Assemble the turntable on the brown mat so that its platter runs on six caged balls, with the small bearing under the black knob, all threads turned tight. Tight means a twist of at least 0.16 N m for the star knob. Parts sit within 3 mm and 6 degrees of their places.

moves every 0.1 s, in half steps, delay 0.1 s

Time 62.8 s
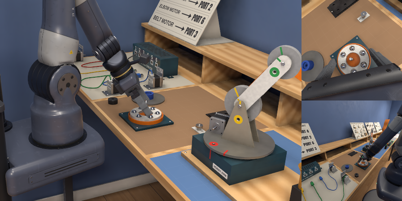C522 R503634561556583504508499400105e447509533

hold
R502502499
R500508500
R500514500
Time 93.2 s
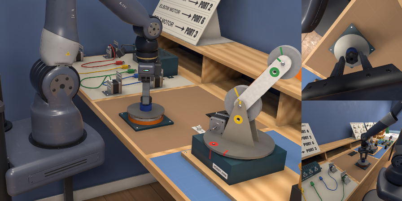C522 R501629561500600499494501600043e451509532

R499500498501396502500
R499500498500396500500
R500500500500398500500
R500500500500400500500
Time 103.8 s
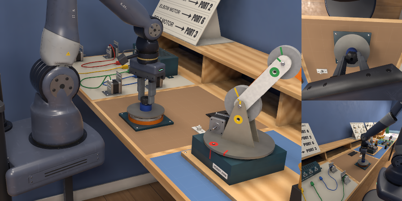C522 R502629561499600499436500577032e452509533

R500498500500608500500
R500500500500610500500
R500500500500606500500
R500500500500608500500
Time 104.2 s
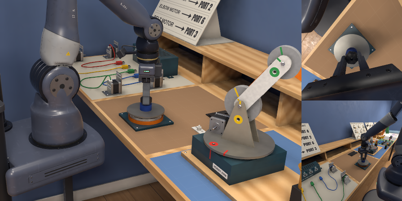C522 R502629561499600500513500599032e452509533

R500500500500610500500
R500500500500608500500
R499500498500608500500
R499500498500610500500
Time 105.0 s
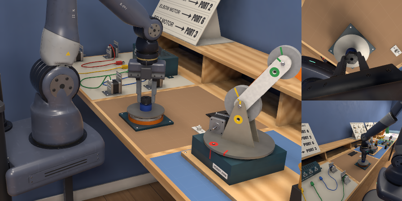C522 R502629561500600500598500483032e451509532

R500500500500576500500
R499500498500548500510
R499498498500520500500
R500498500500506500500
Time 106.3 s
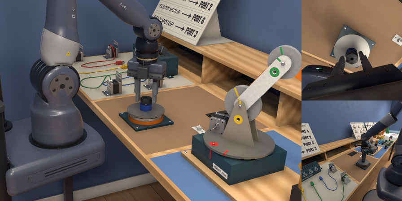C522 R501629561500600500598500479042e451509532

R500500500500394500500
R499498498500390500500
R499498498500390500500
R500500500500392500500
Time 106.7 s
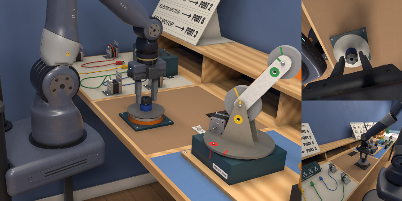C522 R502629561500600500583500556042e451509532

R500500500500394500500
R500500500498392501500
R499500498498394501500
R500500500500390500500
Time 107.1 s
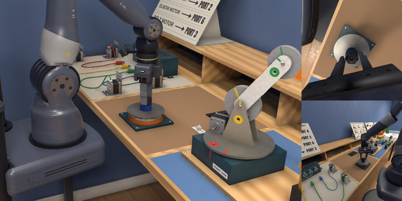C522 R502629561500600499518501598042e451509532

R499500498500390500500
R499498498500390500500
R500498500500392500500
R502500499500394500500
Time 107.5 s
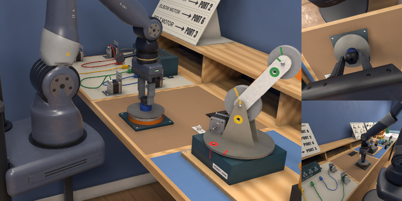C522 R501629561500600500440500580042e451509532

R502500499500392500500
R500500500500392500500
R500500500498394501500
R499500498498390501500
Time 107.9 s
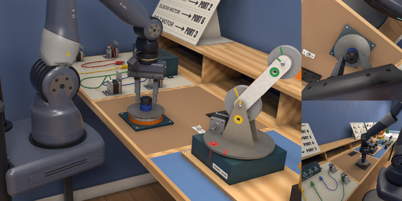C522 R502629561500600500401500513042e451509532

R499500498500390500500
R499500498500392500500
R500498500500394500500
R500498500500396500500
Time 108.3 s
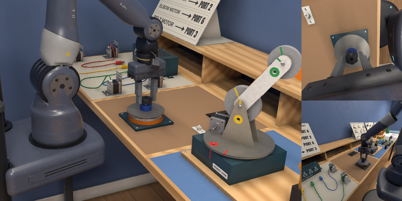C522 R502629561500600499423499436042e451509532

R500500500500422500500
R500500500500452500500
R500500500500476500500
hold
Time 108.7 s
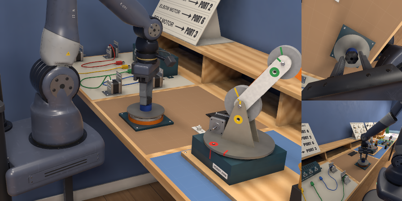C522 R502629561500600499471499404042e451509533

hold
R501500497500500500481
hold
hold
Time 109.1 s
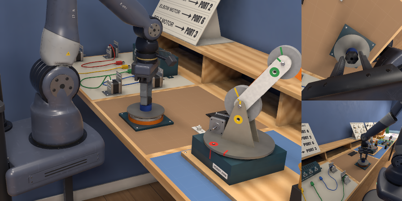C522 R502629561500600499475499403042e451509533

hold
R500500500500506500500
R500500500500528500500
R500500500500554500500
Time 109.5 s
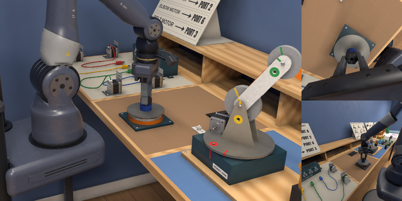C522 R502629561500600499473499404032e452509533

R500500500500578500500
R500500500502598499500
R500500500502606499500
R500500500500608500500
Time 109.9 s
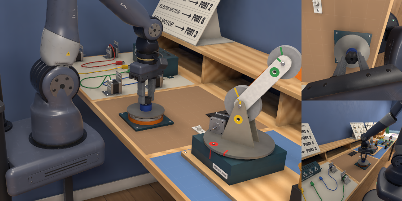C522 R502629561500600499427499432032e452509533

R500500500500608500500
R500500500502608499500
R500500500502610499500
R500500500500608500500
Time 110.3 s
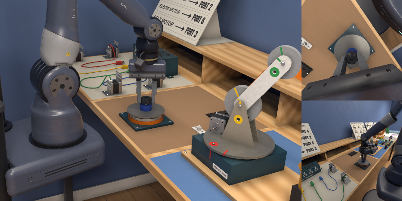C522 R502629561500600500400500507032e452509533

R500500500500608500500
R500500500500608500500
R500500500500608500500
R500500500499606498500
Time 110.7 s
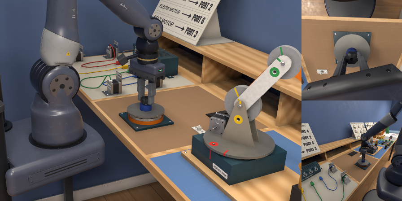C522 R502629561499600500437500578032e452509533

R500500500499608498500
R500500500500608500500
R500500500500610500500
R500500500500610500500
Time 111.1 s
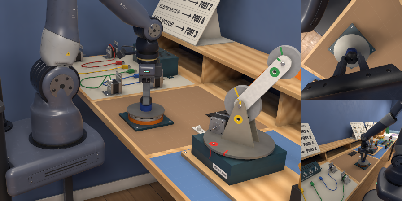C522 R502630561500600500512500599032e452509533

R500500500500608500500
R500500500500610500500
R499500498500610500500
R499500498500608500500
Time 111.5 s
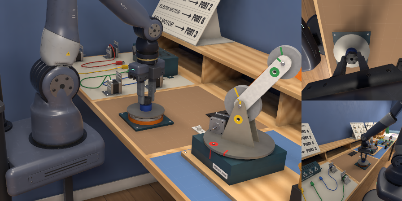C522 R502630561500600500581500559032e452509533

R499500498500608500500
R499500498500608500500
R499500498500610500500
R499500498500602500500
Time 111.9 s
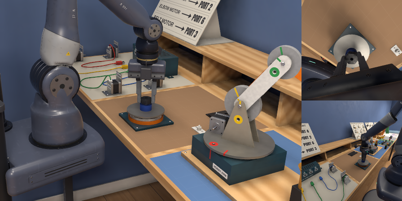C522 R502630561500600500598500482032e452509533

R499500498500578500500
R499500498500546500511
R499500498500520500500
hold
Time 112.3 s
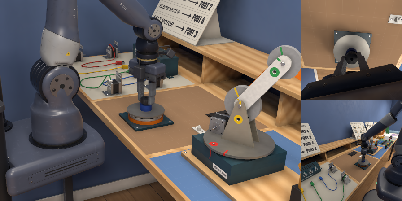C522 R502630561500600500573500431034e452509533

hold
hold
hold
R500498500500474500500
R500498500500444500500
